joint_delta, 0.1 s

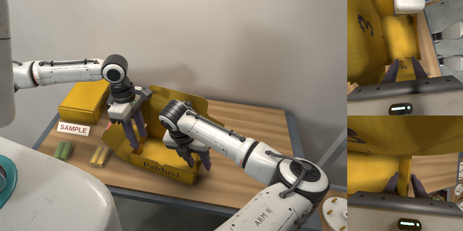R joints 80 33 -93 104 63 -97 72, 482 -193 847, 21 -30 -93, -4 -95 30, 46. L joints 80 22 -82 88 87 -84 -23, 473 16 885, -3 -22 -98, -100 -2 4, 45. Torso joints 342. Base. Camera 22 -256 1517, 67 23 -71, 36 -93 4

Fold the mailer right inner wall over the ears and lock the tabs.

R504537507522518548483481 L496497496492498500496503 B500500500
